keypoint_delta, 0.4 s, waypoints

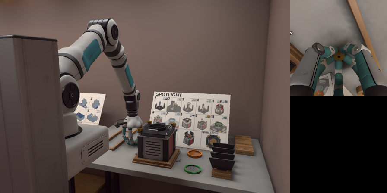R -70 446 1148, 1 100 0, 25 0 97, 20, tips 0 -18 146, 18 -6 146, 11 16 146, -10 14 146, -17 -5 146. Base. Camera 1262, 0 17 99, 100 1 0

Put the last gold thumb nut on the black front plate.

R500498500504500515496500485t500510495i486505492m492489492r508489493l514503492 B500501500
